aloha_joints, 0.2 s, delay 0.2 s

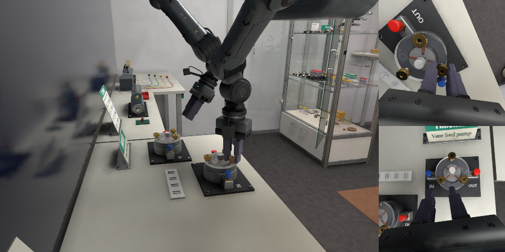R joints 85 27 -146 129 -45 -70 7, 320 -213 1001, 55 -6 -84, -11 -99 0, 29. L joints 77 7 -129 102 -52 -20 -145, 295 42 933, -1 0 -100, -53 85 0, 21. Torso joints 639. Base. Camera 742 681 1299, -41 -85 -33, -90 43 -1
[1.352, 0.117, -2.258, 1.788, -0.907, -0.348, -2.530, 0.23, 1.487, 0.476, -2.550, 2.255, -0.792, -1.214, 0.124, 0.31, 0.639, 0.000, 0.000, 0.000]

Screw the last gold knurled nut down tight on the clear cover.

[1.500, -0.056, -2.476, 1.806, -0.696, -0.246, -3.008, 0.00, 1.489, 0.473, -2.559, 2.255, -0.783, -1.215, 0.121, 0.31, 0.640, 0.000, 0.000, 0.000]
